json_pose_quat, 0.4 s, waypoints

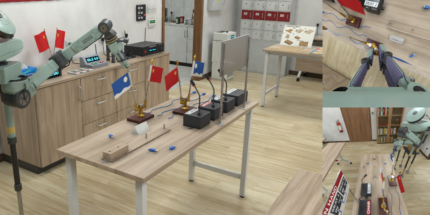R 766 291 1157, 43 17 -89, -11 -96 -24, 13. Base. Camera 1166 -1951 1625, -8 95 -31, 100 9 1
{"arm": {"position": [0.766, 0.291, 1.157], "rotation": [0.106, -0.968, 0.081, -0.213], "gripper": 0.013}, "base": [0.000, 0.000, 0.000]}

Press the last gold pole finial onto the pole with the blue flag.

{"arm": {"position": [0.768, 0.293, 1.148], "rotation": [0.106, -0.968, 0.081, -0.214], "gripper": 0.007}}
